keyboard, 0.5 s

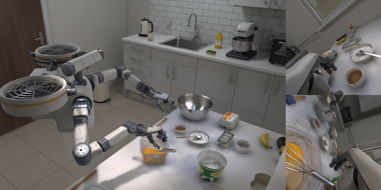R 109 842 1114, 56 81 -16, 60 -26 76, 40, tips 15 19 125, 23 74 126, 6 73 125, -10 40 66, -21 39 59. L 169 821 1455, 38 92 -9, -91 39 12, 48, tips 15 -15 124, 24 -78 125, 6 -78 125, -10 -41 66, -21 -39 59. Camera 975, 1 44 90, 100 -1 0

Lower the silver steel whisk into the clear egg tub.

R> a23 r36 s87 i19 e13 j10 x1
